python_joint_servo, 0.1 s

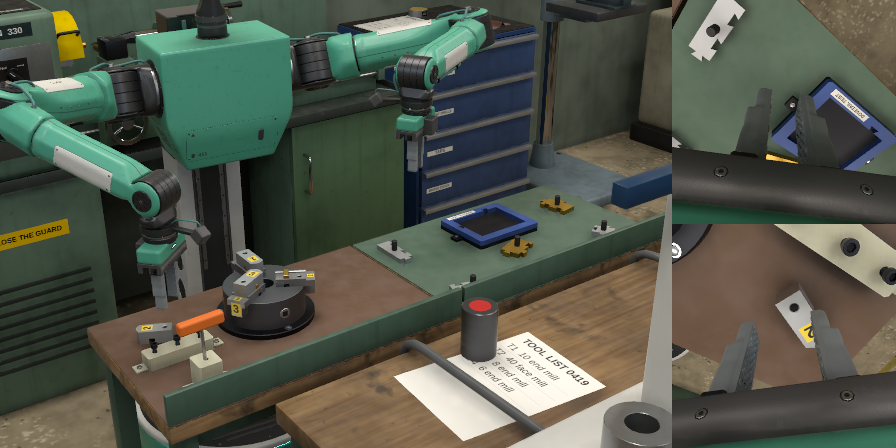R joints 109 47 -122 90 -77 73 -10, 643 -332 88, 0 0 -100, 74 -67 0, 41. L joints 113 60 -106 117 -78 89 -88, 501 292 183, -1 0 -100, -59 81 0, 20. Torso joints 638. Camera 2175 -732 937, -82 40 -42, 45 89 -3
right.servo_j([1.906, 0.823, -2.122, 1.568, -1.335, 1.270, -0.183])
right.gripper.move(0.041)
left.servo_j([1.978, 1.045, -1.853, 2.046, -1.355, 1.546, -1.539])
left.gripper.move(0.020)
torso.move(0.638)

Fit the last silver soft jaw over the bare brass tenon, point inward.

right.servo_j([1.867, 0.878, -2.114, 1.571, -1.372, 1.258, -0.551])
